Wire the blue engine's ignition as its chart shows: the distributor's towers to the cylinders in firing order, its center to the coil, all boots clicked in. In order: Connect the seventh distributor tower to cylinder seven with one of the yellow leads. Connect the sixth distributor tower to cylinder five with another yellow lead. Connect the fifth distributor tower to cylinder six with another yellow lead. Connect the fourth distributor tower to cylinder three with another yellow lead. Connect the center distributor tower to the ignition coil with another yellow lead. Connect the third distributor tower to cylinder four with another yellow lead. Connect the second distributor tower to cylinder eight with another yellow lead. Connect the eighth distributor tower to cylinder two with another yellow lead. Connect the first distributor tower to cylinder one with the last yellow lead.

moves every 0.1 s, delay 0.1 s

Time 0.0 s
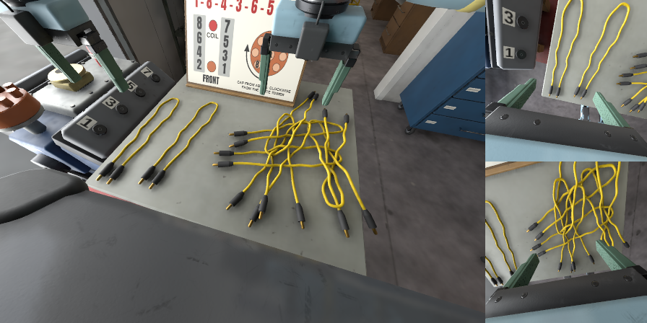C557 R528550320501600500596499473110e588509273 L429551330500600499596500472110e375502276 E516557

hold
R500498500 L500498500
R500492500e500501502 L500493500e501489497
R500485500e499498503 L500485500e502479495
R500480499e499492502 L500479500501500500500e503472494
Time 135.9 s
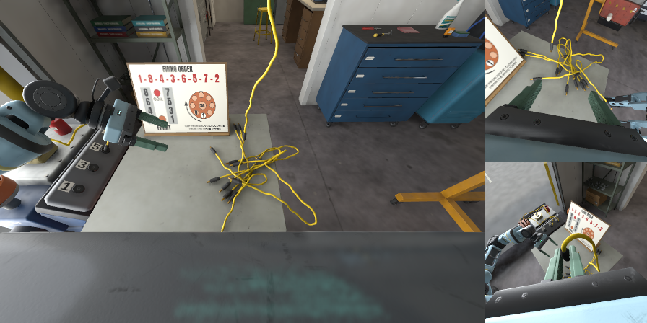C551 R506479344433564539550500587014e591494288 L449583338574564520526500403090e366562263 E500552

hold
hold
hold
hold
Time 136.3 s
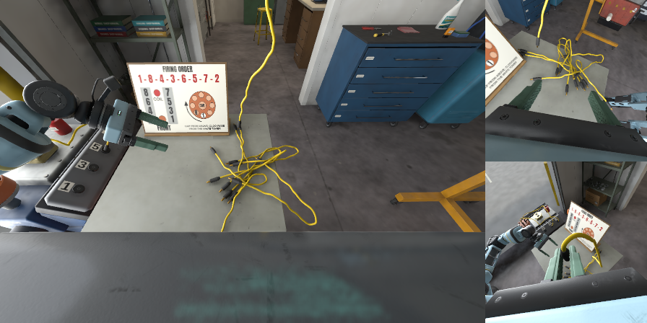C551 R506479344433564539550500587014e591494288 L449583338574564520526500403090e366562263 E500552

hold
hold
hold
hold
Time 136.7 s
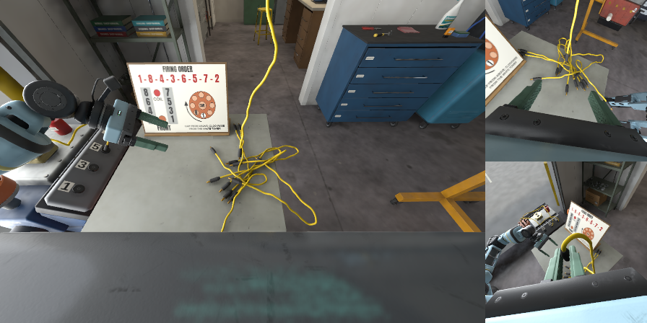C551 R506479344433564539550500587014e591494288 L449583338574564520526500403090e366562263 E500552

hold
hold
hold
hold
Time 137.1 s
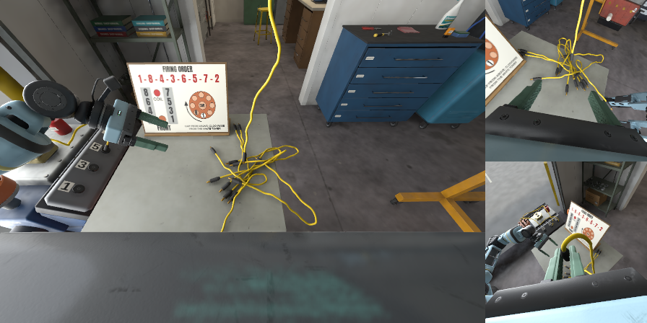C551 R506479344433564539550500587014e591494288 L449583338574564520526500403090e366562263 E500552

hold
hold
hold
hold
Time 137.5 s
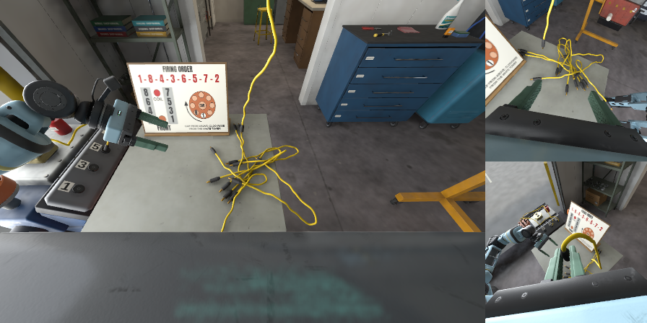C551 R506479344433564539550500587014e591494288 L449583338574564520526500403090e366562263 E500552

hold
hold
hold
hold
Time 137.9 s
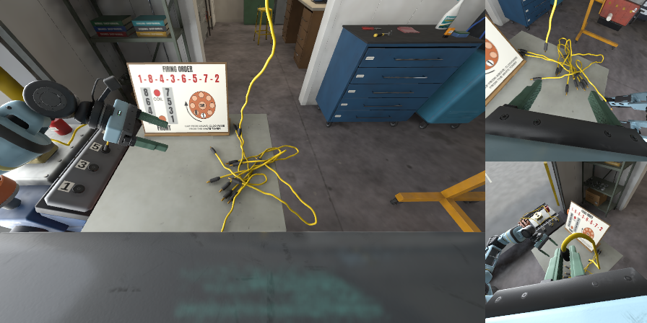C551 R506479344433564539550500587014e591494288 L449583338574564520526500403090e366562263 E500552

hold
hold
hold
hold
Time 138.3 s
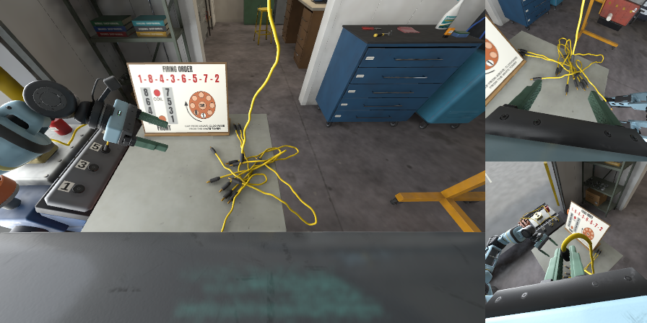C551 R506479344433564539550500587014e591494288 L449583338574564520526500403090e366562263 E500552

hold
hold
hold
hold
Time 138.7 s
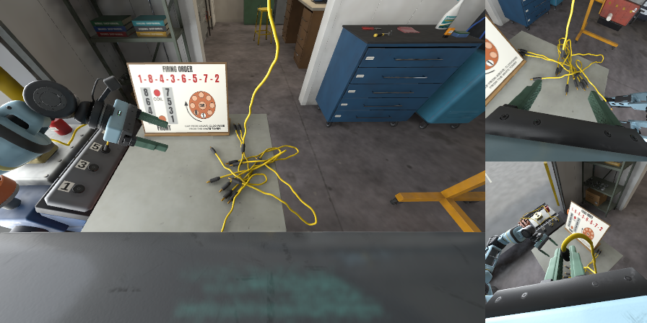C551 R506479344433564539550500587014e591494288 L449583338574564520526500403090e366562263 E500552

hold
hold
hold
hold
